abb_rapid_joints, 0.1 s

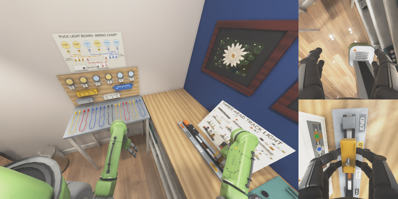R joints 23 -16 67 61 123 140 -22, 464 -374 88, 3 -8 -100, -56 83 -8, 29, tips 18 -21 146, 18 24 146, -18 23 146, -18 -22 145. L joints 8 -37 69 83 64 -153 145, 390 243 78, 0 0 -100, 0 -100 0, 126, tips 18 74 147, 18 -74 147, -18 -74 147, -18 74 147. Torso joints 748. Base. Camera 117 18 767, 77 17 -62, 22 -98 0
T_ROB_R: MoveAbsJ [22.8,-15.7,67.5,60.6,122.9,139.6,-21.7], vmax, fine, tool0;
T_ROB_R: g_MoveTo 29.0;
T_ROB_R: Set_thumb [18.4,-21.2,145.5];
T_ROB_R: Set_index [18.4,23.8,145.9];
T_ROB_R: Set_middle [-18.4,23.2,145.6];
T_ROB_R: Set_ring [-18.4,-21.9,145.4];
T_ROB_L: MoveAbsJ [8.4,-36.7,68.6,82.8,63.8,-152.5,145.3], vmax, fine, tool0;
T_ROB_L: g_MoveTo 126.1;
T_ROB_L: Set_thumb [18.4,74.0,146.6];
T_ROB_L: Set_index [18.4,-74.1,146.5];
T_ROB_L: Set_middle [-18.4,-74.1,146.5];
T_ROB_L: Set_ring [-18.4,74.1,146.5];
Set_torso [747.7];
Set_base [0.0,0.0,0.0];

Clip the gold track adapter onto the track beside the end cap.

T_ROB_R: MoveAbsJ [22.8,-15.6,66.7,61.0,123.6,139.0,-21.1], vmax, fine, tool0;
T_ROB_R: g_MoveTo 14.3;
T_ROB_R: Set_thumb [18.4,10.7,128.6];
T_ROB_R: Set_index [18.4,-22.7,118.4];
T_ROB_R: Set_middle [-18.4,-21.1,119.2];
T_ROB_R: Set_ring [-18.4,21.1,119.8];
Set_base [0.1,0.0,0.0];
